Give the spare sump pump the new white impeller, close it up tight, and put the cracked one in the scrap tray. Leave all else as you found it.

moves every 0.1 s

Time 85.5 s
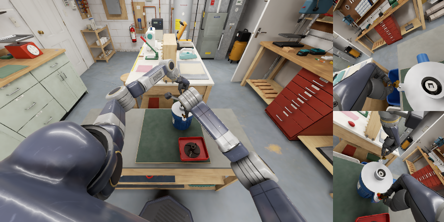C546 R529617359500600500543500590000t515537625i518551625m506545563r490542556l478542551e565594279 L527617409500600500409500458000t515460624i517447626m506455563r490458556l478458551e451575343 E531546

hold
hold
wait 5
R501500499 L501501497
R501501499 L501503497
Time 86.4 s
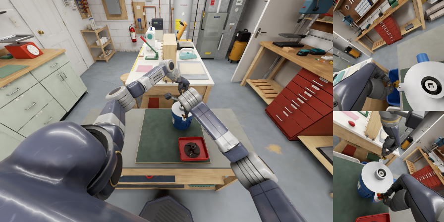C546 R529617359500600500543500590000t515537625i518551625m506545563r490542556l478542550e565595279 L527617409500600500409500459000t515460624i517447626m506455563r490458556l478458551e451575343 E531546

R501503499 L500504498
R501504499t504514495i500495497r500501500 L500504498
R500505499 L500504498
R500504499 L500503498
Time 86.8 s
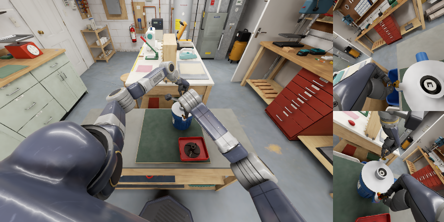C546 R529619360500600500543500590000t516537625i517551625m506545563r490543556l478542550e565596278 L527620408500600500409500459000t515460624i517447626m506455563r490458556l478458551e451577342 E531546

R500503498 L500503498
R501502498 L500502498
R501501498
hold
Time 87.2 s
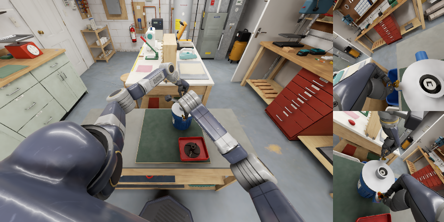C546 R529620360500600500543500590000t516537625i517551625m506545563r490543556l478542550e565596278 L527621408500600500409500459000t515460624i517447626m506455563r490458556l478458551e451577342 E531546

hold
hold
hold
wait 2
R500500499
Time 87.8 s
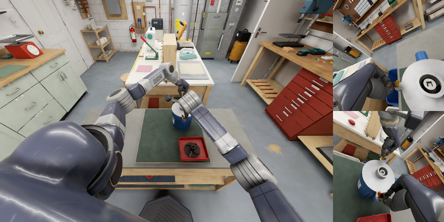C546 R529620360500600500543500590000t516537625i517551625m506545563r490543556l478542550e565596278 L527621408500600500409500459000t515460624i517447626m506455563r490458556l478458551e451577342 E531546

hold
hold
hold
R502499498t501508498i500498499 L500499499t501495498i501506498
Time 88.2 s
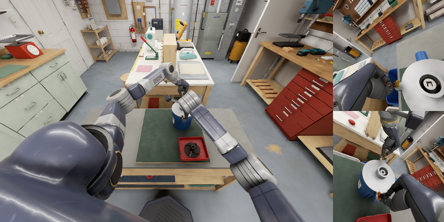C546 R529621360500600500543500590000t516537625i517551625m506545563r490543556l478542550e565596278 L527621409500600500409500459000t515460624i517446626m506455563r490458556l478458551e451577342 E531546

Rt499500500i500501500 Lt499500500i500501500
R502499498t500499500i500502501 L500499500t500501500i500498500
R503499498t500498500i499503501 Lt500502500i500497500
Rt500497499i499505501 L500499500t500503500i499496500
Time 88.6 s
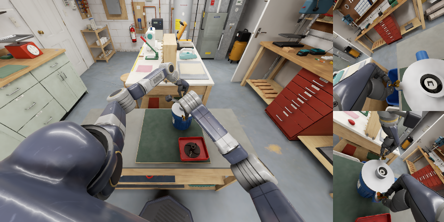C546 R530621360500600500543500590000t516534625i516552626m506545563r490543556l478542550e566596278 L527621409500600500409500459000t515463624i517444626m506455563r490458556l478458551e451577342 E531546

R502500498t499493499i498512500m500499503r500499502l500499501 Lt500508500i499491500m500500502r500501502l500501501
Rt499486499i498521500m500499506r500500504l501498505 L500499499t500516500i499484500m500500504r501503503l501503503
R501499498t500480500i499523499r500499504l500498504 L500499498t500520500i499479500m500501504r500501506l501502505
R499499498t500484500i500518499m500501504r500498506l501498506 L503499491m500501507r500501504
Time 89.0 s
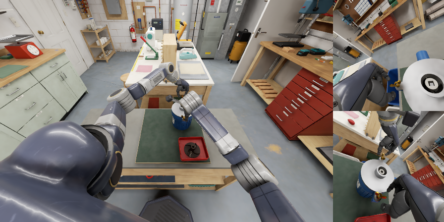C546 R530621359500600500543500590027t516517624i515574626m506544568r490542560l478540555e566597278 L527621409500600500409500459025t515480625i515425626m506456567r490460560l478461555e452577342 E531546

R498500498t500492500m500501503r500498505 L506500484m500501507r500500503
R497501498t499499500m500499505r500500503l501499504 L507501481r500500502l500499503
R496501496r500500502 L505500482m500500503r500500502e493502498
R493499488m500499503r500500502 L495498484r500500502l500500502e486501497
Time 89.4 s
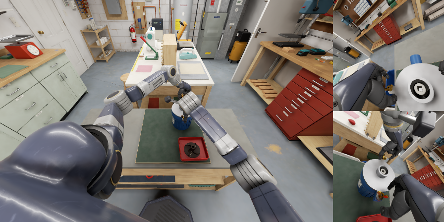C546 R528621358500600500543500590033t515514624i515579625m506544573r490541565l479539559e565597278 L529622402500600500409500459032t515486624i515420626m506457574r490460563l478460558e448579341 E531546

R490496480t500501500 L483496486r500500502l500500501
R490496479 L480497489r500500502
R491498481 L481498491r500500502l501500501
R491499479 L481499490
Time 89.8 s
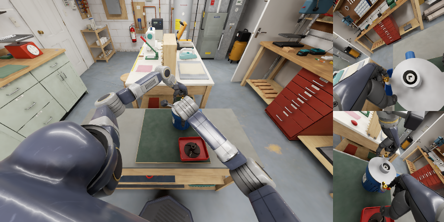C546 R524620350500600500543500590035t515514624i515585625m506544574r490541566l479539559e565600276 L521621398500600500409500459035t515486624i515416626m506457574r490460566l479460559e439581339 E531546

R492500478i500495500 L481499489i500505499
R499500489i500493500 L493499491i500507499l500501501
R505499503i500493500 L506499498i500507499
R497499509i501496500e497491506 L504500509i500502500
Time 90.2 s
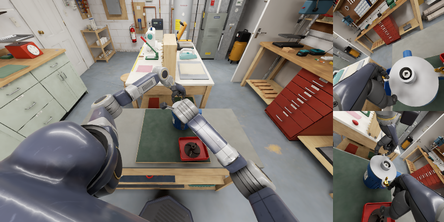C546 R524620349500600500543500590031t515514624i515577625m506544574r490541566l479539559e566602275 L519621397500600500409500459031t515486624i515422625m506457574r490460566l479461560e436582338 E531546

R484500508i500499500 L493500518i500499501
R475499508i501501500 L486499522
R476499506i501503500 L486499520i499496500
R490500499 L492499506i499496500e499496501
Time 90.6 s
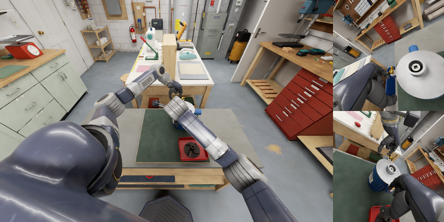C546 R515620351500600500543500590031t515514624i515578625m506544574r490541566l479539559e560598278 L514621405500600500409500459032t515485624i515421625m506457574r490460566l478461560e439581339 E531546

R506500493i501503500 L501500491i499497500
R512499503i500501500 L513499495
R512499518 L522498507i500501500
R511500525i499504501 L525499513
